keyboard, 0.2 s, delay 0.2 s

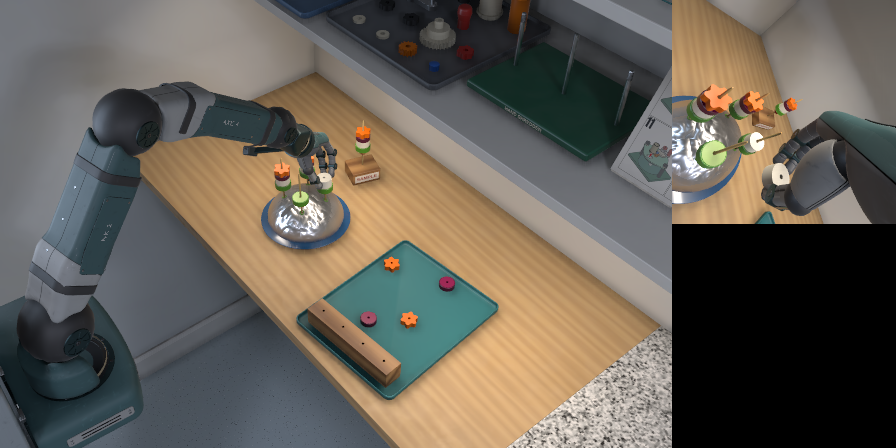R -35 1124 1297, 25 97 -8, 37 -2 93, 24, tips 15 26 124, 21 65 125, 4 65 125. Camera 1316, 0 70 72, 100 1 0

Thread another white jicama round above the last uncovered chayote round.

> a14 r11 w4 q2 x15
